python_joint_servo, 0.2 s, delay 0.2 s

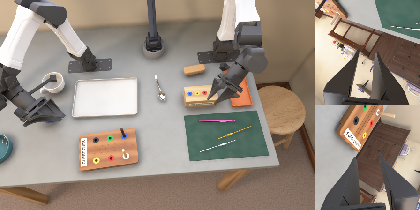R joints -35 9 107 55 33 -9, 382 -353 136, 55 64 -54, 7 61 79, 39. L joints 2 -18 126 27 54 -4, 366 192 153, 55 -60 -58, 48 80 -37, 27. Camera 800 -14 950, -47 1 -88, 7 100 -3
right.servo_j([-0.606, 0.161, 1.860, 0.954, 0.576, -0.152])
right.gripper.move(0.039)
left.servo_j([0.036, -0.311, 2.201, 0.473, 0.950, -0.061])
left.gripper.move(0.027)

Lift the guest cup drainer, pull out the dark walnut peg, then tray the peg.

right.servo_j([-0.573, 0.298, 1.819, 0.808, 0.493, 0.060])
right.gripper.move(0.028)
left.servo_j([0.344, -0.100, 2.008, 0.393, 1.136, -0.003])
left.gripper.move(0.011)
